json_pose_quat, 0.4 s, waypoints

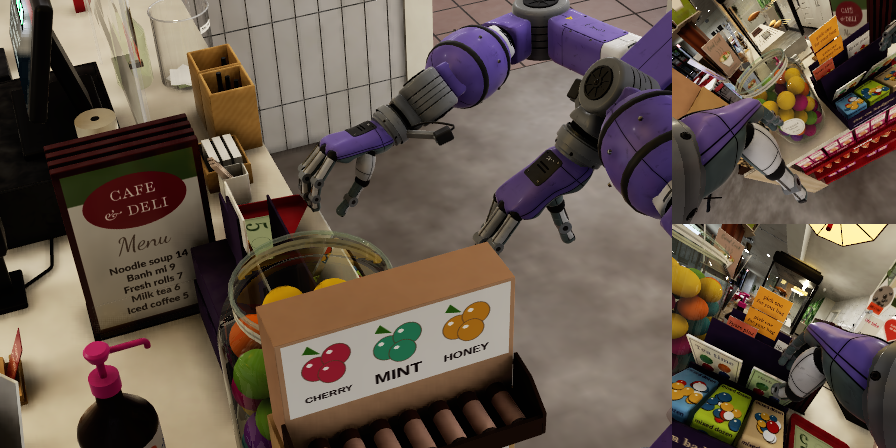R 562 -322 199, 49 18 -85, 86 1 50, 31, tips 15 23 124, 21 70 125, 4 70 125, -12 70 122. L 415 14 308, 0 0 -100, -100 0 0, 96, tips 15 12 123, 21 -106 124, 4 -106 125, -13 -107 122. Camera 918 933 1123, -22 -77 -59, -94 33 -7
{"right": {"position": [0.562, -0.322, 0.199], "rotation": [0.123, 0.662, 0.698, 0.243], "gripper": 0.031, "thumb": [0.015, 0.023, 0.124], "index": [0.021, 0.070, 0.125], "middle": [0.004, 0.070, 0.125], "ring": [-0.012, 0.070, 0.122]}, "left": {"position": [0.415, 0.014, 0.308], "rotation": [0.000, 0.707, -0.707, 0.000], "gripper": 0.096, "thumb": [0.015, 0.012, 0.123], "index": [0.021, -0.106, 0.124], "middle": [0.004, -0.106, 0.125], "ring": [-0.013, -0.107, 0.122]}}

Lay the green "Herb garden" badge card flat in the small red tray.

{"right": {"position": [0.578, -0.319, 0.174], "rotation": [0.124, 0.662, 0.698, 0.243]}}
